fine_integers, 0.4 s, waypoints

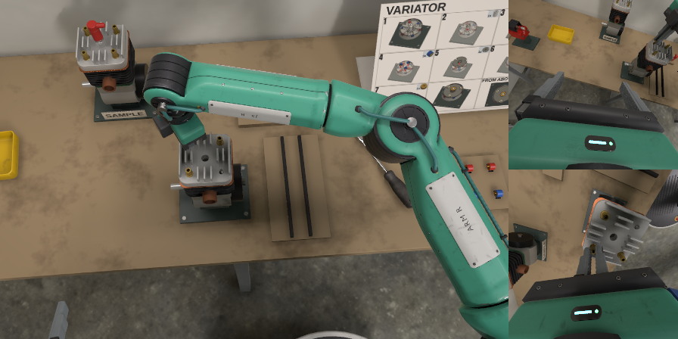R 720 -21 249, 0 0 -100, -100 3 0, 9. L 546 352 363, 72 -29 -64, -38 -93 -1, 110. Base. Camera 305 87 1113, 31 -20 -93, -55 -83 -1
71958,-2138,24868,21899,-22509,-68,898,54564,35184,36257,26555,-5243,12564,11000,0,0,0

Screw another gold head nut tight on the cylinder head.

71977,-2189,24880,20372,-23884,-68,4,54565,35169,36263,26556,-5244,12564,11000,0,2,2
